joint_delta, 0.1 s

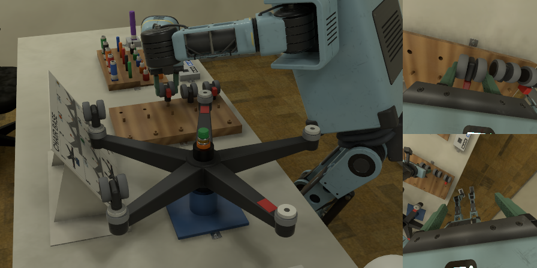R joints 140 35 -73 101 -60 115 -103, 402 -159 454, 0 0 -100, 0 -100 0, 110. L joints 103 29 -96 89 81 -79 19, 525 135 53, 0 0 -100, -67 -74 0, 51. Torso joints 431. Base. Camera -366 1385 803, 44 -73 -52, -86 -52 0

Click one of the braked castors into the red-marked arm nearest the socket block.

R500499500500500500501500 L520532514539515476502487
